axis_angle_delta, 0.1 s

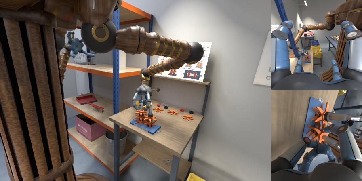R 494 -153 111, -39 -26 -88, -86 44 25, 5, tips 0 22 146, 47 0 179, 0 47 179, 27 1 109. L 300 304 550, -6 -100 5, -74 7 67, 195, tips 0 110 179, 110 0 179, 0 -110 179, -110 0 179. Base. Camera -200 -653 495, 74 61 -28, 65 -76 4

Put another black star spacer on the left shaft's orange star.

right position: 2.6 0.0 0.8; rotation: 0.02 0.01 -1.00 9.7; gripper: 0.2; thumb: 0.0 0.4 -0.5; index: 0.0 0.0 0.0; middle: 0.1 0.0 0.0; ring: -0.1 -0.1 0.4
left position: 0.0 0.0 0.0; rotation: 0.99 -0.16 -0.01 0.1
base: 0.0 0.0 0.0
